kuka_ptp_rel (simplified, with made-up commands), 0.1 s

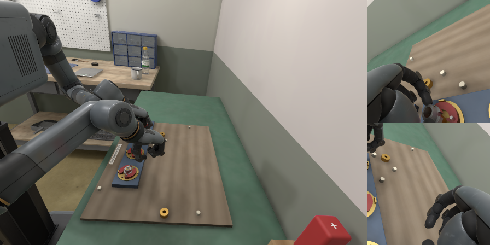R joints 21 42 -42 124 34 -69 22, 501 -65 108, 0 0 -100, 77 64 0, 7, tips 17 30 108, 25 62 109, 6 44 75, -13 40 67. L joints -2 29 -44 127 -19 -92 72, 437 153 63, 4 2 -100, -91 -42 -5, 9, tips 17 -28 107, 25 -62 108, 6 -45 63, -14 -43 56. Torso joints 744. Base. Camera 558 -513 512, 8 86 -51, 99 -4 10

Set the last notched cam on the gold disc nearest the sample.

L: PTP_REL {A1 0.01, A2 -0.24, A3 -0.02, A4 -0.22, A5 -0.24, A6 -0.28, A7 0.31}
L: GRIP(0.0)
